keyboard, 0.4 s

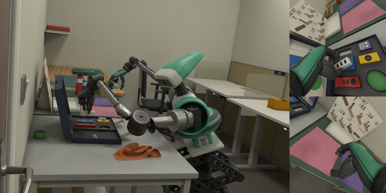R -149 387 2186, 0 100 0, -96 0 -29, 51, tips 15 14 124, 24 80 125, 6 80 125, -10 40 66, -21 39 59. L -261 447 1716, 0 100 1, 53 1 -84, 20, tips 15 -30 124, 24 -64 125, 7 -65 125, -10 -42 56, -22 -42 51. Base. Camera 541, 2 19 98, 99 -12 0

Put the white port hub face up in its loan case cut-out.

R> x1 L> a23 f14 w73 k1 e18 l1 x15
